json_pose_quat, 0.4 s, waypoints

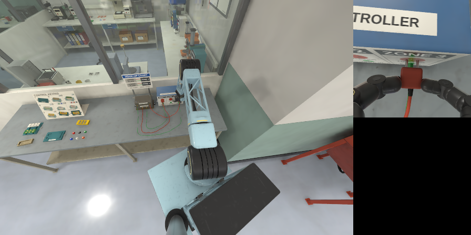R 842 -347 926, 41 -21 -89, -37 -93 4, 29, tips 0 -29 158, 30 127 155, 0 24 159, -30 127 155. Camera 3 167 1970, 50 -28 -82, -49 -87 0
{"arm": {"position": [0.842, -0.347, 0.926], "rotation": [0.065, 0.956, -0.178, 0.226], "gripper": 0.029, "thumb": [0.000, -0.029, 0.158], "index": [0.030, 0.127, 0.155], "middle": [0.000, 0.024, 0.159], "ring": [-0.030, 0.127, 0.155]}}

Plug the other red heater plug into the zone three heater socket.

{"arm": {"position": [0.853, -0.351, 0.926], "rotation": [0.066, 0.956, -0.177, 0.226], "gripper": 0.015, "thumb": [0.000, -0.011, 0.149], "middle": [0.000, -0.004, 0.143]}}
